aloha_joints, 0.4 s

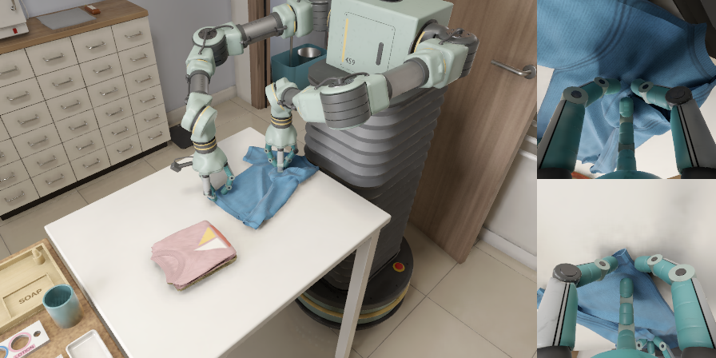R joints 82 23 -100 75 -113 85 -8, 564 -109 857, -4 11 -99, -82 -57 -3, 24, tips 0 -20 146, 17 10 147, -17 10 146. L joints 90 -1 -112 107 106 -82 118, 350 -71 863, 0 0 -100, -96 27 0, 16, tips 0 15 147, 14 -9 147, -15 -9 147. Torso joints 393. Base. Camera 1035 640 1642, -51 -57 -65, -74 67 0
[1.569, -0.018, -1.960, 1.873, 1.854, -1.424, 2.051, 0.12, 0.000, 0.015, 0.147, 0.014, -0.009, 0.147, -0.015, -0.009, 0.147, 1.439, 0.398, -1.752, 1.311, -1.967, 1.487, -0.136, 0.17, 0.000, -0.020, 0.146, 0.017, 0.010, 0.147, -0.017, 0.010, 0.146, 0.393, 0.000, 0.000, 0.000]

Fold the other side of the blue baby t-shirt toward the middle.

[1.569, -0.018, -1.961, 1.875, 1.852, -1.423, 2.053, 0.00, 0.000, 0.005, 0.146, 0.006, -0.004, 0.146, -0.007, -0.004, 0.146, 1.436, 0.398, -1.751, 1.308, -1.966, 1.485, -0.138, 0.19, 0.000, -0.020, 0.147, 0.021, 0.012, 0.148, -0.017, 0.010, 0.146, 0.393, 0.000, 0.000, 0.000]
